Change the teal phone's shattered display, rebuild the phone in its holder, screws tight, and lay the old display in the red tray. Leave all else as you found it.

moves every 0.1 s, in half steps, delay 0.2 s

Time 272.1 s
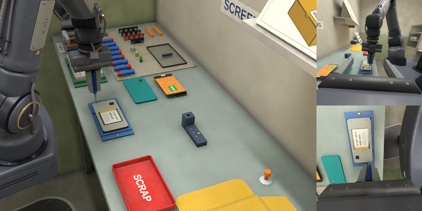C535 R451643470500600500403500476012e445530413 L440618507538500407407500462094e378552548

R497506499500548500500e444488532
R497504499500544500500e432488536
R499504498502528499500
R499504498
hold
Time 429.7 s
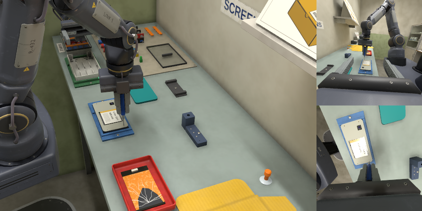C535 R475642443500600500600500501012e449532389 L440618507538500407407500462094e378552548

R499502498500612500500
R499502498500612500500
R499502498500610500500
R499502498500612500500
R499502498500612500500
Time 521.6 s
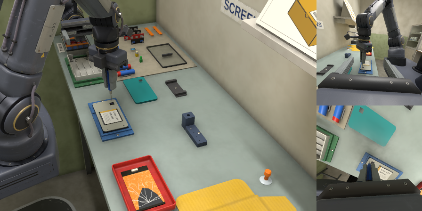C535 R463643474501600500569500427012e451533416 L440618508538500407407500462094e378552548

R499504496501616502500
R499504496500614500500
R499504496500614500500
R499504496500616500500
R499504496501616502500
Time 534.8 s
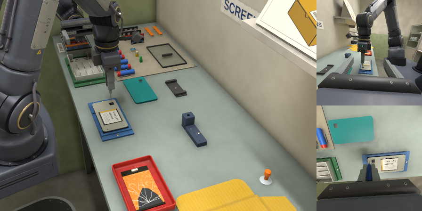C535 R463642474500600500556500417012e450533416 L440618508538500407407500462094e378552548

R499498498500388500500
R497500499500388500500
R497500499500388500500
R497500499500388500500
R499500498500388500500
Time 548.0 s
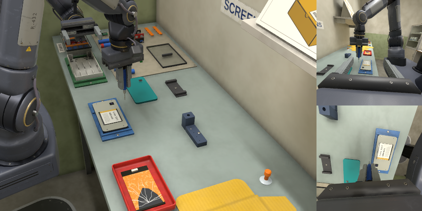C535 R478638466500600500431500428012e443530415 L440618508538500407407500462094e378552548

R559500465500388500500
R558498465500390500500
R558498467499388498500
R558500467499390498500
R558500465500390500500
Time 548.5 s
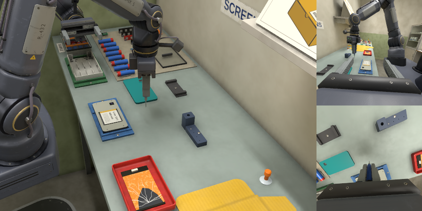C535 R494637457500600500528500404012e452533408 L440618508538500407407500462094e378552548

R559498465500388500500
R559498465499386498500
R558502467499390498500
R561504464500394500500
R561508464500402500500
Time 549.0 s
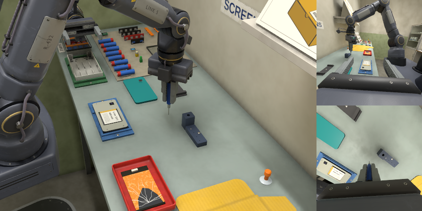C535 R511638448500600500597500477012e461538403 L440618507538500407407500462094e378552548

R553510469499426498500
R538508477499452498500
R518504487500474500500
hold
hold
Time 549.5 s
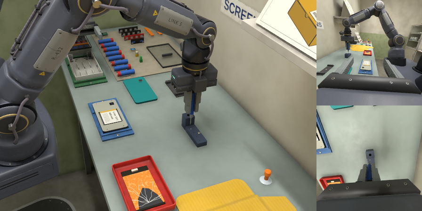C535 R524640441500600500593500536012e468543400 L440618507538500407407500462094e378552548

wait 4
R498500501
hold
hold
R497498499
hold
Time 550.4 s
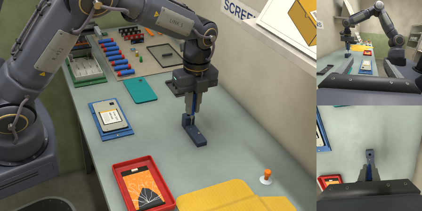C535 R523640441500600500593500537012e469543400 L440618507538500407407500462094e378552548

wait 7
R498504501
R498510501
R499512498
R499508498
hold
R497500499
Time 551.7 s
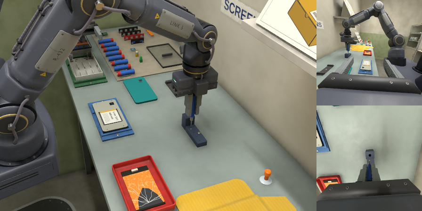C535 R523642441500600500593500537012e469544400 L440618507538500407407500462094e378552548

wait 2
R500500500
R500502500
R500504500
R499504498
hold
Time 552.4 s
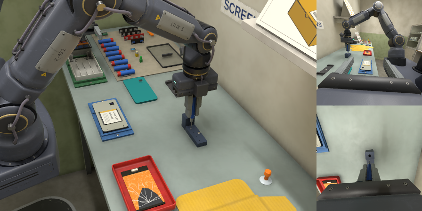C535 R524643441500600500593500537012e470544400 L440618507538500407407500462094e378552548

hold
hold
R497496499
R497474499
R497454499
R497462499
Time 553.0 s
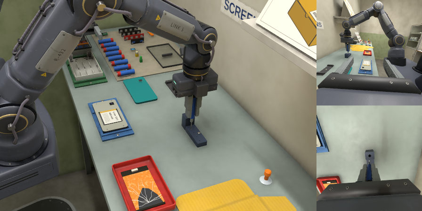C535 R523642441500600500593500536012e469543400 L440618507538500407407500462094e378552548

R497486499500498500500
R500498500
hold
hold
hold
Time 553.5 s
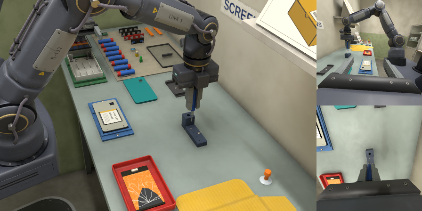C535 R524637441500600500593500537012e467542399 L440618507538500407407500462094e378552548

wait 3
R497510499
R497522499
R497522499
R497516499
R499512498
R499508498
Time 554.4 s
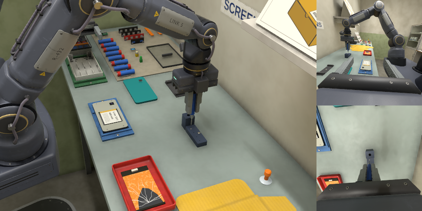C535 R523641441500600500593500537012e469543400 L440618507538500407407500462094e378552548

hold
hold
hold
R498500501
R500502500
R500504500
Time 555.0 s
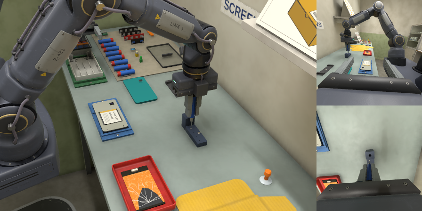C535 R523643441500600500593500537012e470544400 L440618507538500407407500462094e378552548

R499504498
R497502499
hold
hold
R497498499
R497474499
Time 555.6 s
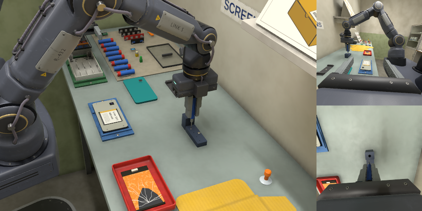C535 R524644441500600500593500537012e470544400 L440618507538500407407500462094e378552548

R497452499
R497462499
hold
hold
hold
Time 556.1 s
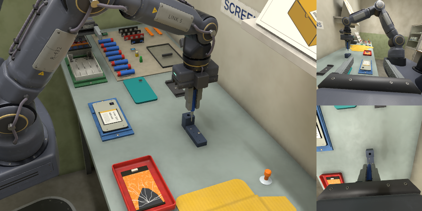C535 R523637441500600500593500537012e467542399 L440618507538500407407500462094e378552548

hold
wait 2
R499510498
R499520498
R499522498
R497516499
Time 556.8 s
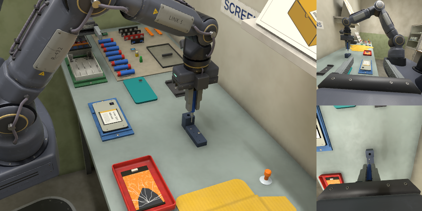C535 R524639441500600500593500537012e468543400 L440618507538500407407500462094e378552548

R497512499
R500508500
hold
R497498499
hold
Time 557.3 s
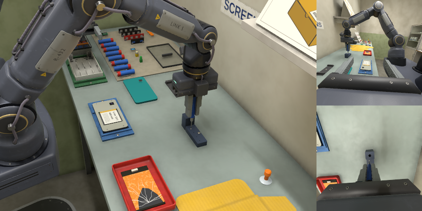C535 R524643441500600500593500537012e470544400 L440618507538500407407500462094e378552548

hold
R500500500
R500504500
R499504498
R497504499
hold
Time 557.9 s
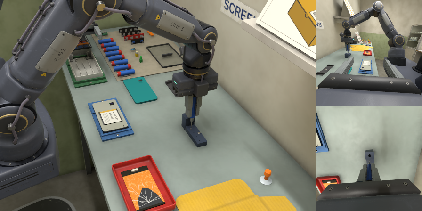C535 R524643441500600500593500537012e470544400 L440618507538500407407500462094e378552548

hold
hold
R499498498
R497476499
R497452499
R497462499
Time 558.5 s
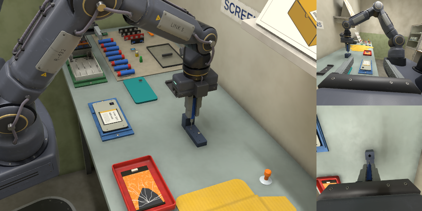C535 R524642441500600500593500537012e469543400 L440618507538500407407500462094e378552548

R497486499
R500498500
hold
hold
hold
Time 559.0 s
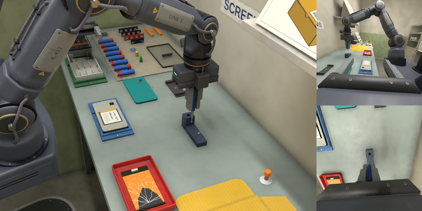C535 R524637441500600500593500537012e468542399 L440618507538500407407500462094e378552548

hold
hold
hold
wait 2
R475498507500488500500
R448498520500472500500
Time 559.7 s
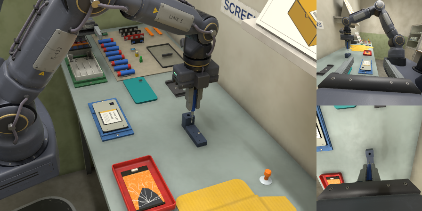C535 R524637441500600500593500537012e468542399 L440618507538500407407500462094e378552548

R420498532499454498500
R398500541500442500500
R386500543500436500500
R386500543501434502500
R383500546501430502500
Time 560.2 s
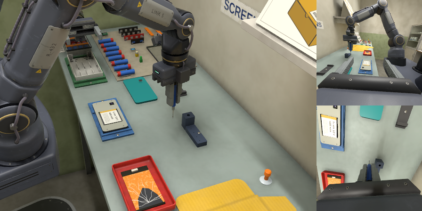C535 R504637449501600500572500569012e460537397 L440618507538500407407500462094e378552548

R383500546500432500500
R381500547500432500500
R384500544501434502500
R391504541501440502500
R399508538500450500500
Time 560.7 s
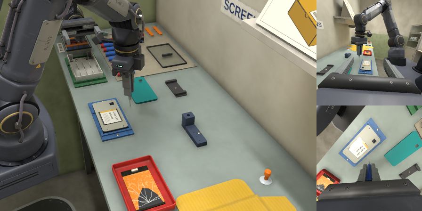C535 R472638462501600500515500599012e455534400 L440618508538500407407500462094e378552548

R423510529500466500500
R451510518501480502500
R475506507
hold
R499498498500500500500
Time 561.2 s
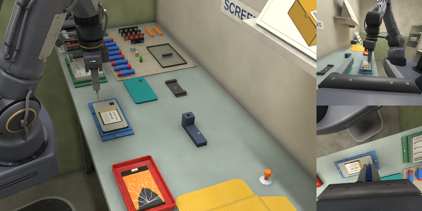C535 R452640470500600500480500598012e456535407 L440618508538500407407500462094e378552548

hold
hold
hold
hold
hold
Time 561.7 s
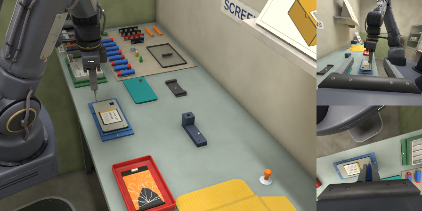C535 R451640470500600500480500598012e456535407 L440618508538500407407500462094e378552548

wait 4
R499502498
R499506498
R499508498
R499506498
hold
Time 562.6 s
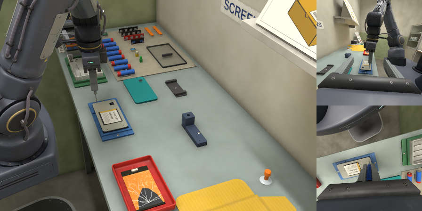C535 R451641470500600500480500598012e457535408 L440618508538500407407500462094e378552548

hold
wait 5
R499500498
R499502498
R499504498
R499504498500508500500
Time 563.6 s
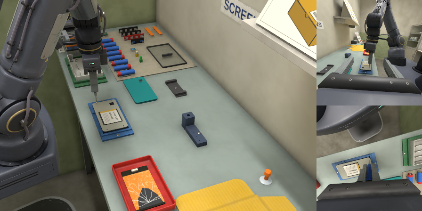C535 R452642470500600500480500598012e457535408 L440618508538500407407500462094e378552548

R499502498500550500500
R499500498500594500500
R499500498500612500500
R499500498500608500500
R499500498499566498500
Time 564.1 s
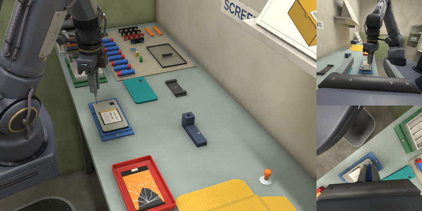C535 R452642470500600500538500593012e454534409 L440618508538500407407500462094e378552548

R499500496499522498500
hold
hold
R499502498500546500500
R499502498500594500500
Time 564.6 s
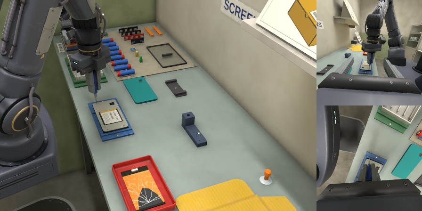C535 R452642470501600500563500577012e452533410 L440618508538500407407500462094e378552548

R499502498500610500500
R499502498500612500500
R499502498500610500500
R499502498500612500500
R499502498501614502500
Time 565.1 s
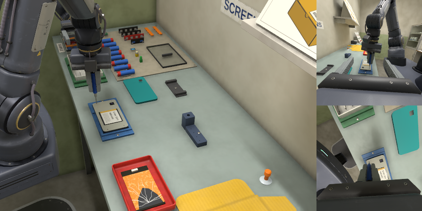C535 R452643470501600500600499491012e447531412 L440618508538500407407500462094e378552548

R499502498500612500500
R499502498500610500500
R499502498500614500500
R499502498502614499500
R499502498502614499500
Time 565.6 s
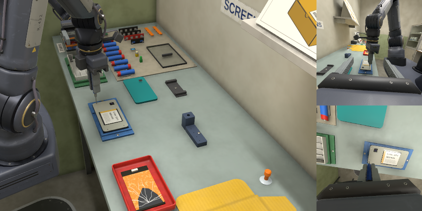C535 R452643470500600500541500409012e441529415 L440618508538500407407500462094e378552548

R499502498500610500500
R499502498500614500500
R499502498500614500500
R499502498502614499500
R499502498502612499500
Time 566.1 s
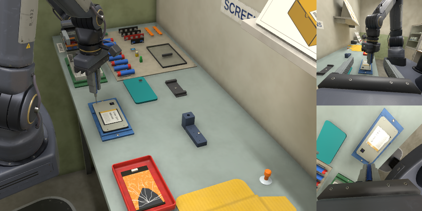C535 R452643470500600500440500420012e434528418 L440618508538500407407500462094e378552548

R499502498500604500500
R499502498500566500500
R499502498499522498500
hold
hold
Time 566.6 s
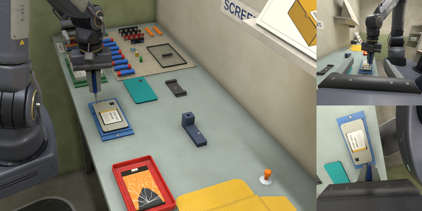C535 R452643470500600500402500479012e429527421 L440618508538500407407500462094e378552548

R499500498
R499496498502492499500
R499496498500452500500
R499496498500410500500
R499498498500392500500
R499498498500390500500
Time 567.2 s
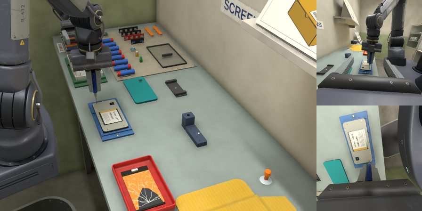C535 R452642470500600500411500455012e431527419 L440618508538500407407500462094e378552548

R499500498500388500500
R499498498500388500500
R499498498500388500500
R498500501500386500500
R498500501500388500500
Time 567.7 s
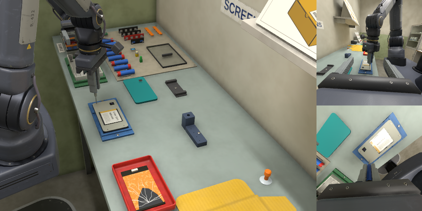C535 R452642470500600500495500400012e439528415 L440618508538500407407500462094e378552548

R499498498500388500500
R499498498500386500500
R499500498500388500500
R497500499500390500500
R497498499500388500500
